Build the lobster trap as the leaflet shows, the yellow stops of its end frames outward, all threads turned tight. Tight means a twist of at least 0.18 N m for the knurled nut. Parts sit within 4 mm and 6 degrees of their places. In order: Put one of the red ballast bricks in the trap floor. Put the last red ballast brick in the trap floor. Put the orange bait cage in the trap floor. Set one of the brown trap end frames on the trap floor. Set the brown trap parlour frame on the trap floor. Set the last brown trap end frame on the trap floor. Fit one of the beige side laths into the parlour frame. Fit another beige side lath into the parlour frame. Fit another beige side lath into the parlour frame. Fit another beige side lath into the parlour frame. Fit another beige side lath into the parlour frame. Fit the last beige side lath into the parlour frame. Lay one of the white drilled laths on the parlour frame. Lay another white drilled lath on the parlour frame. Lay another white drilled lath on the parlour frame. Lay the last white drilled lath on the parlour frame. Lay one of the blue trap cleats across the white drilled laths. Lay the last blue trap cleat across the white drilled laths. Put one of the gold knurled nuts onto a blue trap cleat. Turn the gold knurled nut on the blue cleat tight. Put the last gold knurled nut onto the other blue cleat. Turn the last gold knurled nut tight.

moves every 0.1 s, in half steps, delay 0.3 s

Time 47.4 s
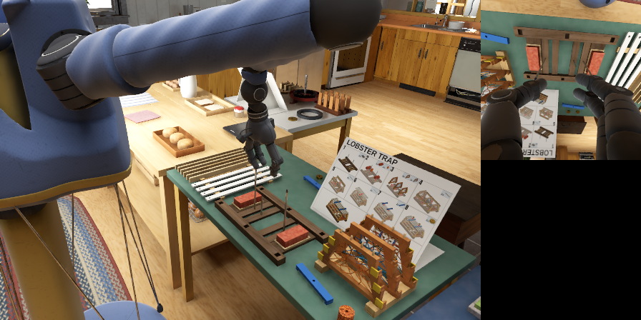C527 R523638507518598513444499583050t500463677i515535678m485535678e535511404

R552528393493502507500e445550396
R548540396493502507500e447550408
R549546398495500505500e449554420
R547548398e448556424
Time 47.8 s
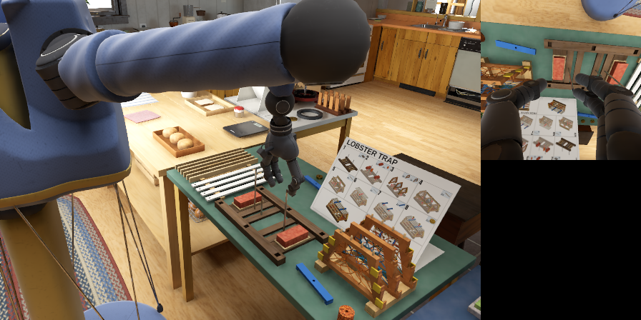C527 R536641480510599508443499582050t500463677i515535678m485535678e523518376

R547548396e444550427
R547548396498500498500
R547548396
R547548396
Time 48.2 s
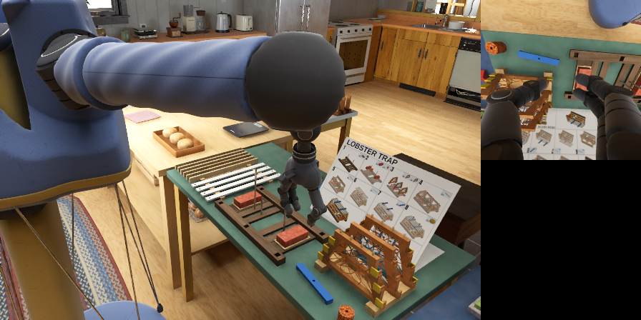C527 R546650460506600505443499582050t500463677i515535678m485535678e512528359

R547550396e458538459
R547548398e463530466
R549546400e473526476
R544548403
